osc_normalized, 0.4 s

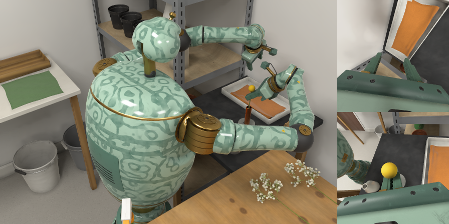R 506 -109 187, -20 69 -69, 96 27 -1, 3. L 677 -6 237, 49 19 -85, -87 4 -49, 60. Base. Camera -547 -778 1044, 53 59 -61, 73 -68 -2

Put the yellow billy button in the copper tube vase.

[-0.003, -0.004, -0.007, 0.000, 0.000, 0.000, 0.22, 0.000, 0.000, 0.000, 0.000, 0.000, 0.000, -0.08, 0.000, 0.000, 0.000]
